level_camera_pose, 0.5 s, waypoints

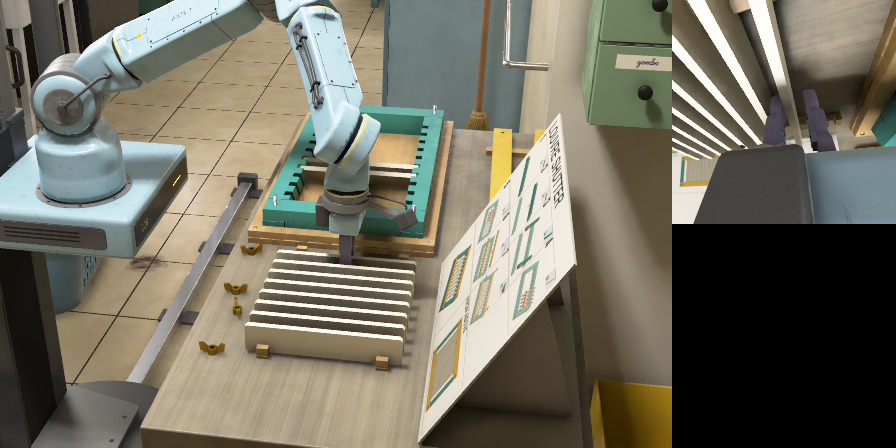R 17 729 1245, 0 100 0, 17 0 99, 20. Base. Camera 773, 0 47 88, 100 0 0
R504682561500600500517500599020 B500500500

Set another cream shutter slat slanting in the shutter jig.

R504682561500600500517500599000
